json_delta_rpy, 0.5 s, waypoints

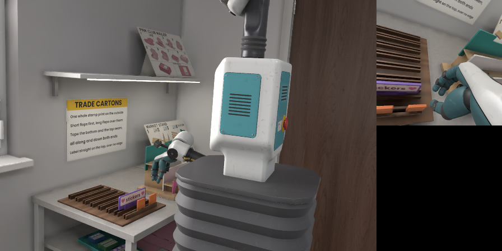R 446 -344 125, 15 13 -98, 82 -57 6, 14, tips 15 33 124, 23 62 125, 6 62 125, -10 40 66, -22 40 59. Base. Camera -242 906 575, 40 -90 -15, -91 -41 6

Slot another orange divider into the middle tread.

{"arm": {"position": {"x": 8.6, "y": 97.0, "z": -24.0}, "rotation": {"roll": 0.7, "pitch": 3.2, "yaw": 25.9}, "thumb": {"thumb_x": 0.1, "thumb_y": -0.5, "thumb_z": 0.0}, "index": {"index_x": 0.1, "index_y": 0.5, "index_z": 0.7}, "middle": {"middle_x": 0.0, "middle_y": 0.4, "middle_z": 0.2}, "ring": {"ring_x": 0.0, "ring_y": -0.1, "ring_z": -0.1}, "little": {"little_x": 0.7, "little_y": 0.0, "little_z": -0.5}}, "base": {"forward": 0.0, "left": 0.1, "turn_left": 0.0}}
